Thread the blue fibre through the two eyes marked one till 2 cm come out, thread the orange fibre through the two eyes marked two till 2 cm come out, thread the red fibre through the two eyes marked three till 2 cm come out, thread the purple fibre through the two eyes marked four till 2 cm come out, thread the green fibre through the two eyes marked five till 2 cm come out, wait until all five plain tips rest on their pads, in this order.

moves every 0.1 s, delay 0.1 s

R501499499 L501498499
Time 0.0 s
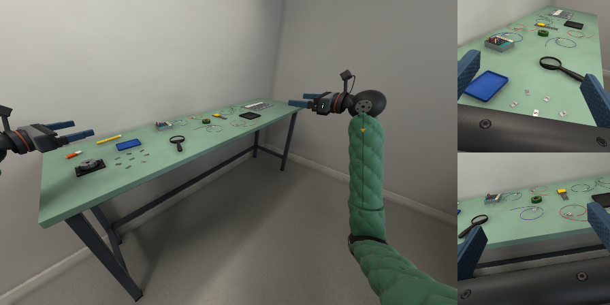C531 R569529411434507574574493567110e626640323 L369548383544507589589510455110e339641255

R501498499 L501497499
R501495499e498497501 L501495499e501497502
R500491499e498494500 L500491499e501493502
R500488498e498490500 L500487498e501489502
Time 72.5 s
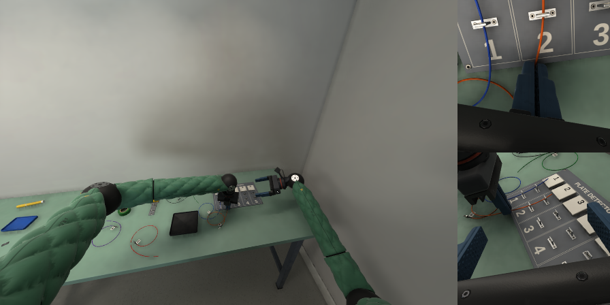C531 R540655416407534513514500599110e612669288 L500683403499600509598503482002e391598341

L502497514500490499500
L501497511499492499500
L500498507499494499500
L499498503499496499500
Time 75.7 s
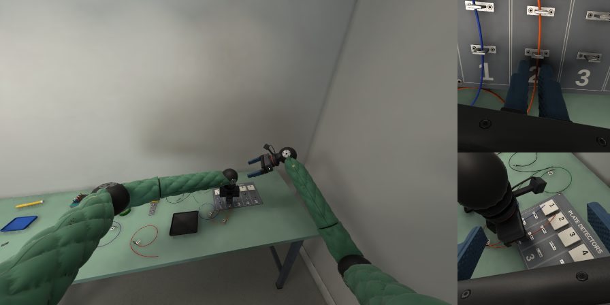C531 R528627422414550513515500599110e614657309 L502683411499600506600501501012e397599342

hold
hold
L499487499
L499473498501500500540
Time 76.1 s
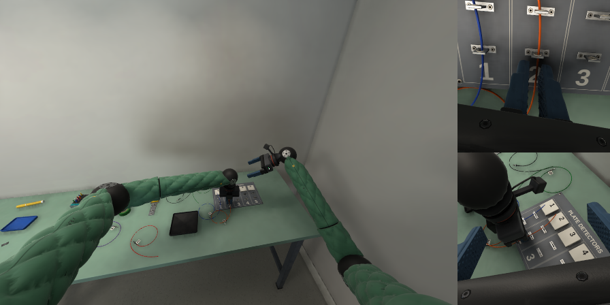C531 R528627422414550513515500599110e614657309 L501683411499600506600501501012e396599342

R499498498 L496457497503503500540
L491450494506507499540e483474502
L484453492510512499540
L479463490513516499540
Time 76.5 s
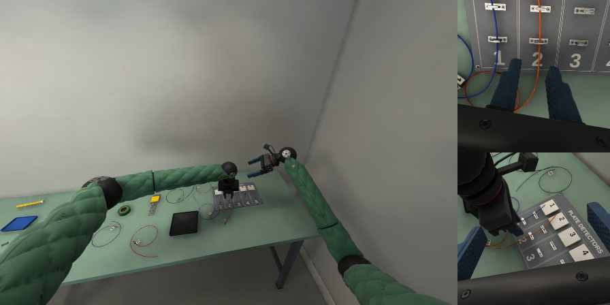C531 R528627422414550513515500599110e614657309 L500670410499600510600501498028e390590343

L478474491514519500537
L480482493514520502500
L480487493514520504500
L480490493514518505500
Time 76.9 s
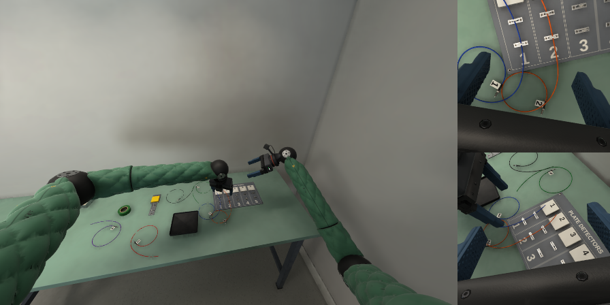C531 R528627422414550513515500599110e614657309 L491655407505595531595505470090e375582338

L479490492514518505500
L477491490513519507500
L475493487513519509500e476486486
L474494485512518510500
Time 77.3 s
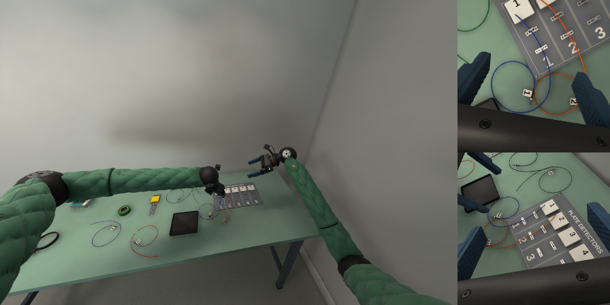C531 R528627422414550513515500599110e614657309 L484652404508588546584518450090e362577331

L472495482509518512500
L471497478507518514500
L469497474504518515500e479479485
L468499469501517516500e480477485
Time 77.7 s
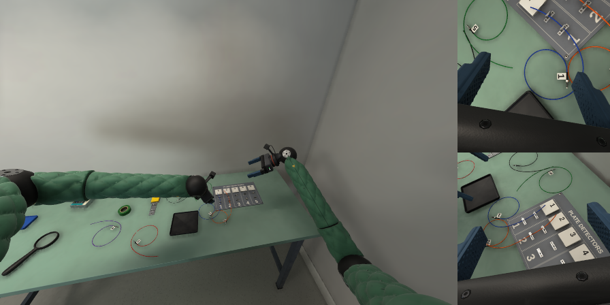C531 R529627422414550513515500599110e615657309 L471650397509581558559543432090e352570324

L468499466498517517500e482474486
L468500463495517517500
L468501460493517516500
L469502458492517516500
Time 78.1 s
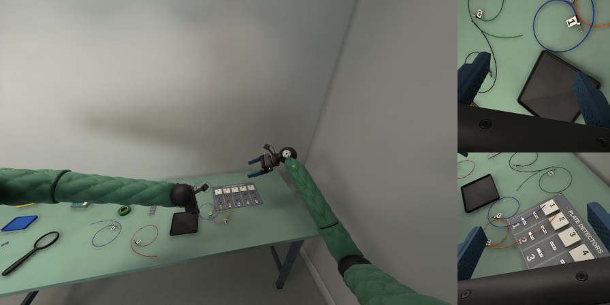C531 R529627422414550513515500599110e615657309 L459650385504582557532553421090e343559317

L469502456491517515500e486476484
L470502455490517514500e488474485
L471503454489517514500
L472504454489517513500
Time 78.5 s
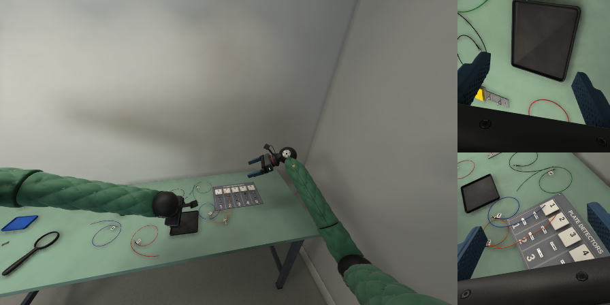C531 R529627422414550513515500599110e615657309 L446651367498588547498547412090e335549309

L470507451488518512500e478502472
L469508449488518510500e473518462
L468513450490515507500e472523457
Re496498505 L470517454492512505500e473528455
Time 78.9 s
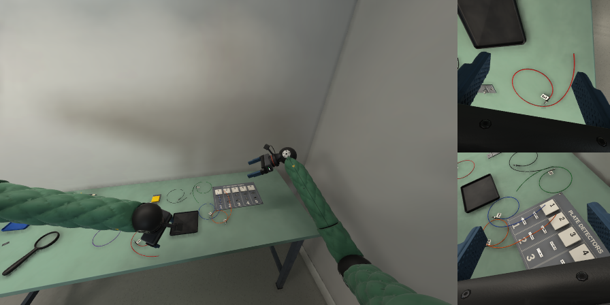C531 R529627423414550513515500599110e615657309 L433654347492594534466529411090e325549296

L478520468494507503500e482524468
L488520481497503502500
L496512493499501501500
hold
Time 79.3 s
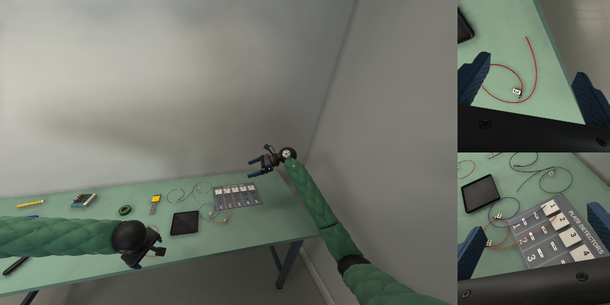C531 R529627423414550513515500599110e615657310 L422662331491596525451518415090e318558282

L501499499
hold
hold
hold
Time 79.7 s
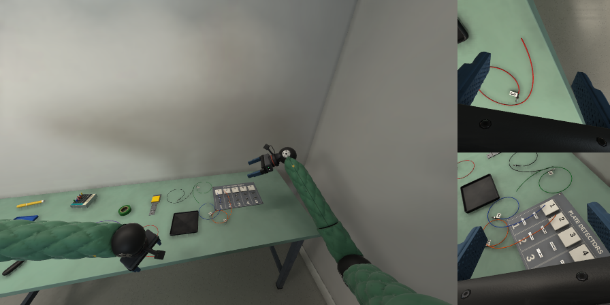C531 R529627423414550513515500599110e615657310 L421664330491596525451517415090e317559281

hold
L502499500
hold
hold
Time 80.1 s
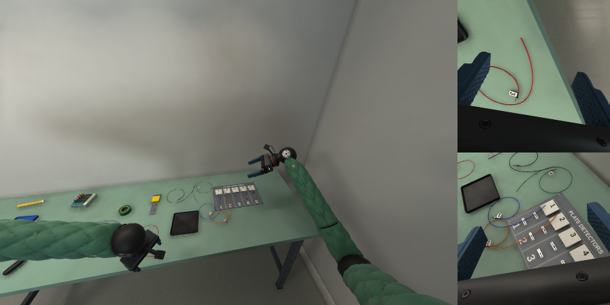C531 R529627423414550513515500599110e615657310 L421664331491596525451517415090e317559282

hold
L492500503499500500460
L482502509498500499460
L474505513496499498460
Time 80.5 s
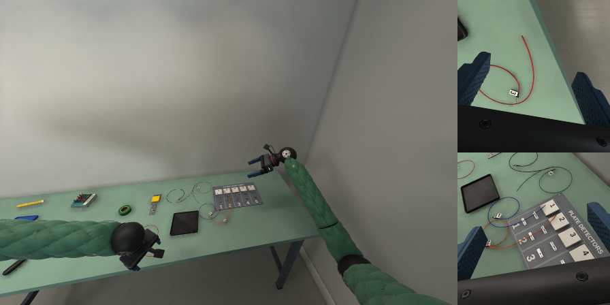C531 R529627423414550513515500599110e615657310 L419664332491597524451516414080e317559280

L469508515493499497460e491506478
L467510516492499496462e493509480
L466513516491499496500e496503489
L469516515491499497500e500500500
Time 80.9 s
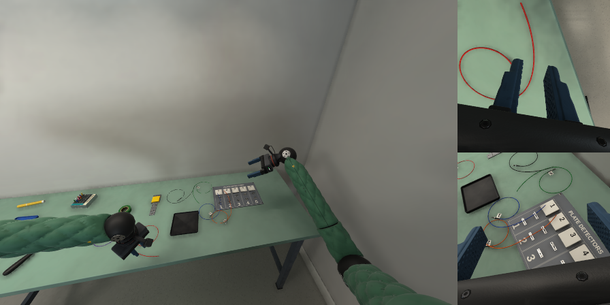C531 R529627423414550513515500599110e615657310 L407668338495599515452511413025e313560271

L473520514492499497500
L481526510494499497500
L486528506495499498500
L493523502
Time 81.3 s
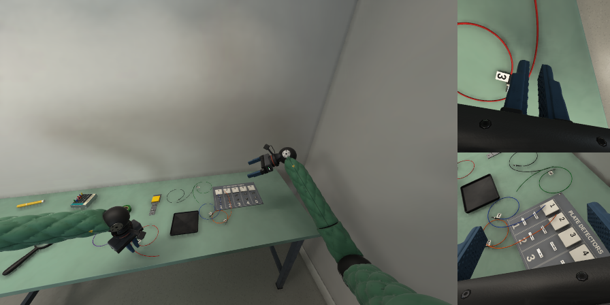C531 R529627423414550513515500599110e615657310 L396677344500600503454502411012e313561270

L499516500
L501510499
L502506498
L501502499
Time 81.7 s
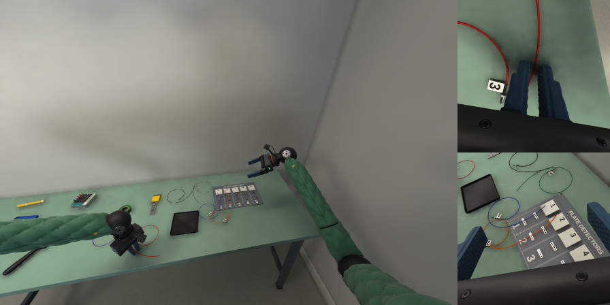C531 R529627423414550513515500599110e615657310 L394686345500600500454500411012e314564272

hold
hold
L501500499500500500497
hold
hold
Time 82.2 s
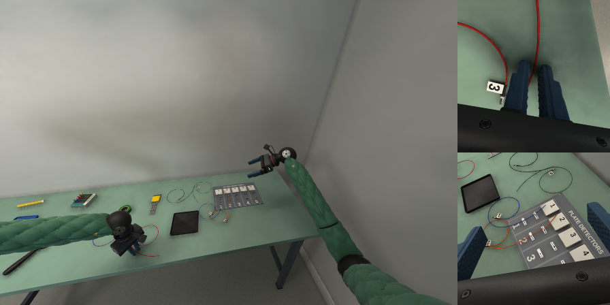C531 R529627423414550513515500599110e615657310 L394686345500600500454500411012e314565272

L502500500501500500497
hold
hold
hold
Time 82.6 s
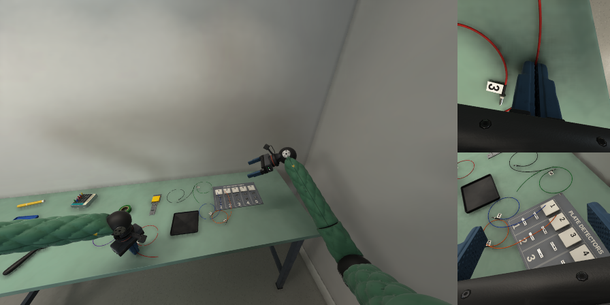C531 R529627423414550513515500599110e615657310 L394686345500600500454500411002e314565273

hold
R508506498 L501488500e502494505
R515514497500500501500 L501474500
R523522495501500504500 L502457499
R527526493501500506500 L502445498
R530530493501500507500e499514477 L501438499500498500500e495479487
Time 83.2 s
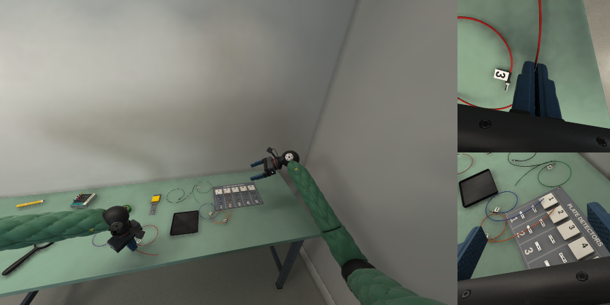C531 R533631422414549513515500599110e618659305 L394679345500600501454501411002e313560269

R530531494501500508500 L501437501500497500500e496478489
R528531495501500508500 L503439504499494500500e499480496
R528530496501500506500 L508440508499490500500e502483504
R524525496501500504500 L517441512500487500500e506480515
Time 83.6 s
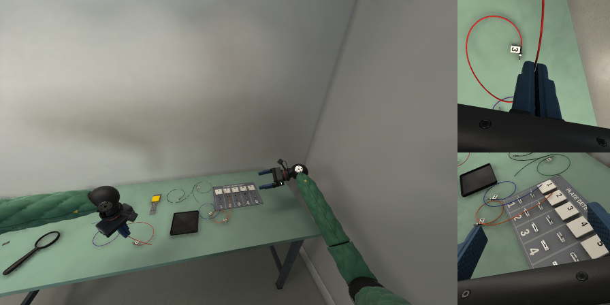C531 R546647420408538514515500599110e618665294 L394650346500600501459501409002e310551262

R518518496500500502500 L527446515500484500500
R510509497 L537452519500482500500
L544461521500481500500
L550470522501481500500e527481556
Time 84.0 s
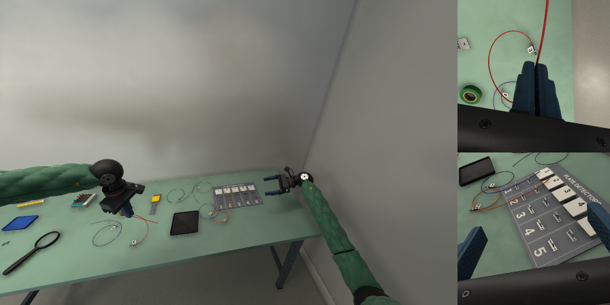C531 R554655419407534514515500599110e619667289 L402629351500600501477501403002e313543270

L554478522501482500500e531483559
L557484522502482500500e535486560
L557490521504483499500e536491556
L548494518511486498500
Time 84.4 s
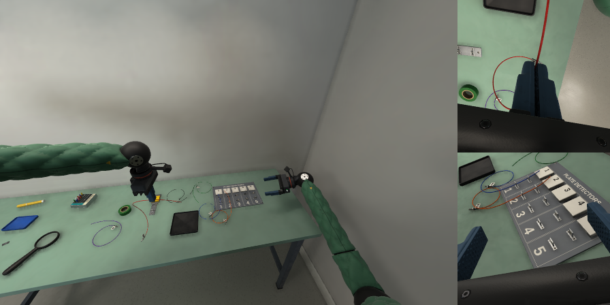C531 R554655418407534514515500599110e619667288 L424618361499600502505502400002e325535292

L538496515519489498500
L528497512523491497500
L524497511524493495500
R499498499 L523497511524494494500e505512510
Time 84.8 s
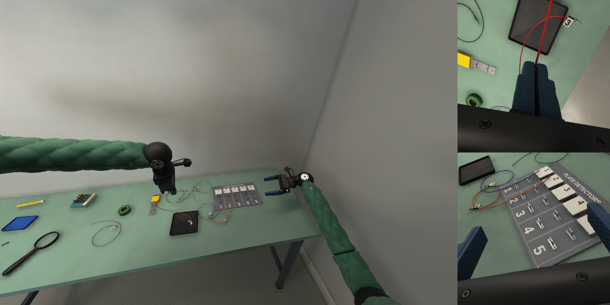C531 R554655418407534514515500599110e618667288 L444616369500597525527524407002e332534304

L522497511524494493500e507515511
L524496511523495492500
L526495510522495490500
L530495509521495487500
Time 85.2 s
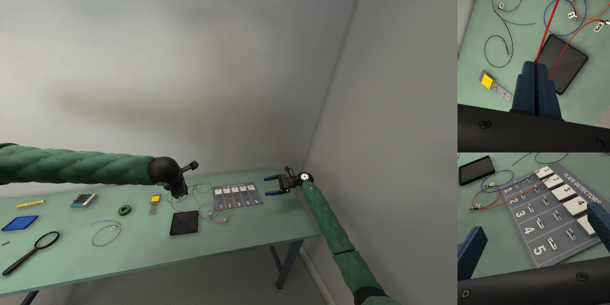C531 R554655418407534514515500599110e619667288 L455615375505582557539551423002e335540308

L534496508519495485500e514535518
L543496508511494483500e522532526
L552498507503493480500e530532531
L556500506494492481500e535527534
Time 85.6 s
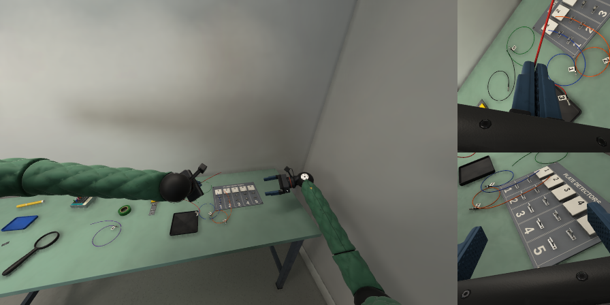C531 R554655418407534514515500599110e619667288 L471613379515564575557557440002e342553317

L554501504487492484500e539518534
L548501502483491488500e540511532
L544503500480491491500e541508530
L542504499479490493500e543507529
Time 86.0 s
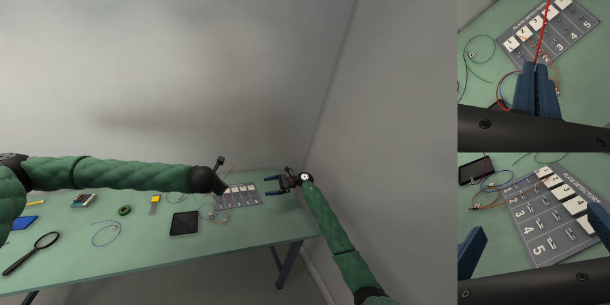C531 R554655418407534514515500599110e618667288 L492614381522569569574534442002e358561331

L538505498479490496500e545505527
L538507498478489498500
L537510499479488501500
L538514499479488503500
